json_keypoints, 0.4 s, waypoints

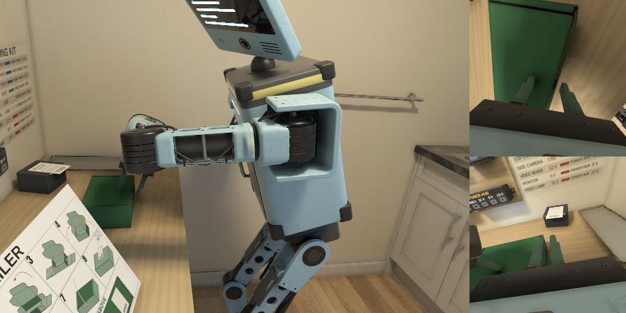R 497 -206 144, 96 8 -26, 8 -100 1, 10. L 461 -65 81, 31 2 -95, -94 -10 -31, 50. Base. Camera 280 943 599, -15 -92 -36, -99 12 9
{"right": {"points": [381.2, -215.2, 175.4, 495.4, -190.6, 143.7, 497.9, -221.0, 143.9]}, "left": {"points": [423.1, -67.4, 194.8, 427.4, -68.2, 69.8, 493.8, -61.5, 91.8]}, "base": [0.0, 0.0, 0.000]}

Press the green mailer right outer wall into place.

{"right": {"points": [410.7, -209.9, 168.1, 523.1, -184.2, 127.8, 528.5, -228.0, 141.1]}, "left": {"points": [418.8, -67.9, 221.6, 423.1, -68.7, 96.7, 489.4, -62.0, 118.6]}, "base": [-0.2, -0.1, 0.000]}
